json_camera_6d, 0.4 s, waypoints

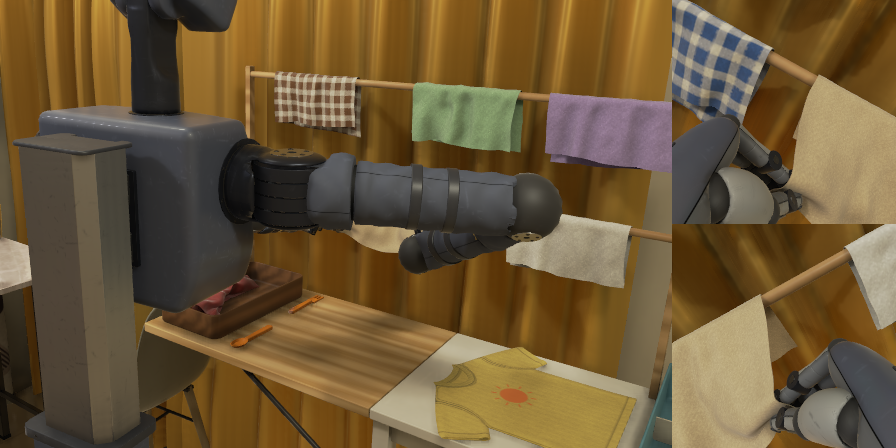R 181 40 1414, -32 11 94, 92 -21 33, 0, tips 12 45 125, 23 50 126, 3 52 126, -10 43 56, -22 42 51. L 5 3 1524, 91 38 17, 0 41 -91, 0, tips 16 -41 125, 25 -48 125, 5 -47 125, -10 -43 56, -22 -42 51. Base. Camera 680, 4 -96 -28
{"right": {"position": [0.181, 0.040, 1.414], "rotation": [-0.233, -0.972, 0.037, 0.920, -0.208, 0.332], "gripper": 0.000, "thumb": [0.012, 0.045, 0.125], "index": [0.023, 0.050, 0.126], "middle": [0.003, 0.052, 0.126], "ring": [-0.010, 0.043, 0.056], "little": [-0.022, 0.042, 0.051]}, "left": {"position": [0.005, 0.003, 1.524], "rotation": [0.420, -0.828, -0.373, -0.003, 0.409, -0.912], "gripper": 0.000, "thumb": [0.016, -0.041, 0.125], "index": [0.025, -0.048, 0.125], "middle": [0.005, -0.047, 0.125], "ring": [-0.010, -0.043, 0.056], "little": [-0.022, -0.042, 0.051]}, "base": [0.000, 0.000, 0.000]}

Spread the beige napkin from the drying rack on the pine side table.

{"right": {"position": [0.162, 0.042, 1.383], "rotation": [-0.241, -0.965, 0.100, 0.905, -0.186, 0.383], "gripper": 0.000, "thumb": [0.018, 0.070, 0.115], "index": [0.021, 0.038, 0.121], "middle": [0.005, 0.040, 0.120], "ring": [-0.010, 0.044, 0.056], "little": [-0.021, 0.041, 0.051]}, "left": {"position": [-0.016, 0.004, 1.494], "rotation": [0.470, -0.811, -0.348, -0.049, 0.370, -0.928], "gripper": 0.000, "thumb": [0.018, -0.065, 0.115], "index": [0.020, -0.037, 0.120], "middle": [0.005, -0.037, 0.119], "ring": [-0.011, -0.042, 0.056], "little": [-0.022, -0.042, 0.051]}, "base": [0.000, 0.000, -0.001]}
